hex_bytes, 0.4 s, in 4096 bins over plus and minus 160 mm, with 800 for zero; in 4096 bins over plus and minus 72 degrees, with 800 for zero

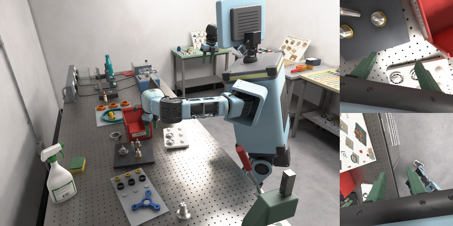R 224 468 1627, -16 98 10, 94 12 32, 41. L -141 727 1200, -1 100 0, 39 0 92, 79. Base. Camera 833, -2 46 89, 100 5 0

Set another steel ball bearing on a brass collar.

8008008008008008009FC578B3791D8017FB91D47D800800800
